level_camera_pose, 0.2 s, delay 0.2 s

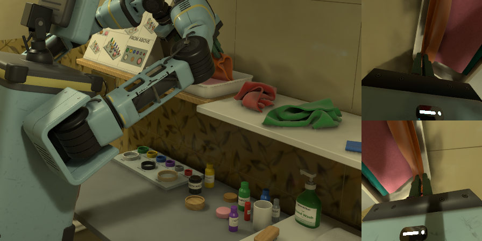R 121 311 1641, 47 79 40, 61 -61 50, 6. L 14 312 1774, 48 79 38, -61 61 -50, 5. Base. Camera 832, 0 31 95, 100 0 0
R530578660547579540561439550006 L504578694548579538439561450005 B500500500

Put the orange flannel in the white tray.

R525582655541584534565446554006 L498582689541585533434552446000
